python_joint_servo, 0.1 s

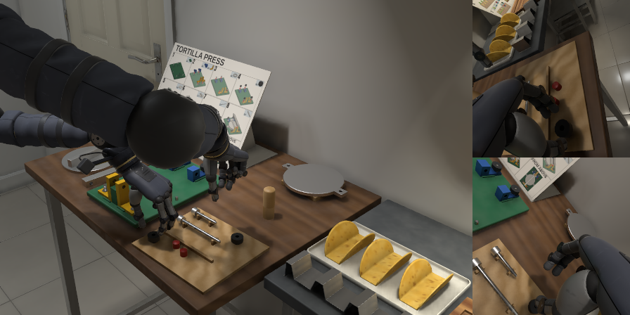R joints 56 62 -86 105 44 -36 37, 509 -251 132, 0 0 -100, 91 42 0, 36, tips 15 21 124, 24 73 125, 6 72 125, -10 40 67, -22 39 59. L joints 20 -2 -59 84 20 -59 -7, 387 -165 51, 0 0 -100, -43 90 0, 36, tips 15 -22 125, 24 -72 125, 7 -72 125, -10 -40 66, -22 -39 59. Torso joints 921. Base. Camera -102 -989 699, 59 66 -46, 75 -66 0
right.servo_j([0.974, 1.081, -1.508, 1.838, 0.770, -0.633, 0.637])
right.gripper.move(0.036)
right.move_thumb(0.015, 0.021, 0.124)
right.move_index(0.024, 0.073, 0.125)
right.move_middle(0.006, 0.072, 0.125)
right.move_ring(-0.010, 0.040, 0.067)
right.move_little(-0.022, 0.039, 0.059)
left.servo_j([0.342, -0.029, -1.022, 1.466, 0.348, -1.027, -0.121])
left.gripper.move(0.036)
left.move_thumb(0.015, -0.022, 0.125)
left.move_index(0.024, -0.072, 0.125)
left.move_middle(0.007, -0.072, 0.125)
left.move_ring(-0.010, -0.040, 0.066)
left.move_little(-0.022, -0.039, 0.059)
torso.move(0.921)
base.move(0.000, 0.000, 0.000)

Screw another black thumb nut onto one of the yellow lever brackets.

right.servo_j([0.974, 1.082, -1.508, 1.839, 0.771, -0.633, 0.637])
right.move_index(0.024, 0.072, 0.125)
right.move_middle(0.006, 0.072, 0.126)
right.move_little(-0.021, 0.039, 0.059)
left.servo_j([0.338, -0.029, -1.031, 1.415, 0.352, -0.975, -0.132])
left.move_thumb(0.015, -0.021, 0.125)
left.move_middle(0.007, -0.072, 0.126)
left.move_little(-0.021, -0.039, 0.060)
